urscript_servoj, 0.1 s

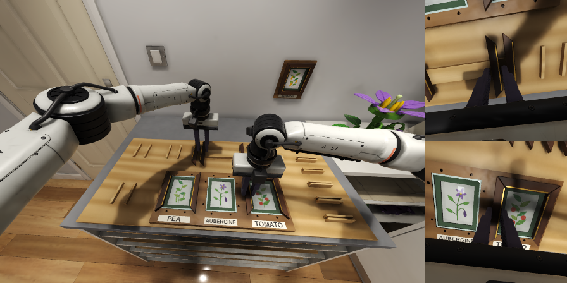R joints 82 34 -89 112 -97 89 -100, 395 -106 51, 0 0 -100, -1 -100 0, 19. L joints 93 6 -106 50 -77 80 -138, 590 66 53, 0 0 -100, 1 100 0, 25. Torso joints 387. Base. Head 3 43. Camera 153 4 501, 73 3 -68, 4 -100 0
servoj([1.4368, 0.5865, -1.5558, 1.9623, -1.6977, 1.5591, -1.7518]) # right
rq_move(218) # right
servoj([1.6237, 0.1015, -1.8580, 0.8798, -1.3499, 1.3891, -2.4006]) # left
rq_move(206) # left
set_torso([0.387])
set_base([0.000, 0.000, 0.0000])
set_head([0.0440, 0.7506])

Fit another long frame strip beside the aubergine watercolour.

servoj([1.4314, 0.5911, -1.5594, 1.9630, -1.7044, 1.5535, -1.7556]) # right
rq_move(240) # right
servoj([1.6042, 0.0984, -1.8638, 0.8729, -1.3585, 1.3705, -2.4027]) # left
